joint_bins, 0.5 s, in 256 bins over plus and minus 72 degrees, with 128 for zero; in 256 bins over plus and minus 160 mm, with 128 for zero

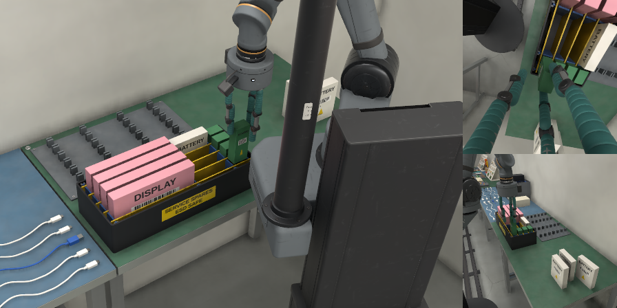R joints 24 -85 16 136 -8 33 58, 324 159 181, 0 0 -100, 7 100 0, 47. Torso joints 826. Base. Camera -936 491 1187, 75 -18 -64, -19 -98 6

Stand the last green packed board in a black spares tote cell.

133 123 152 130 136 97 136 69 128 128 128 128
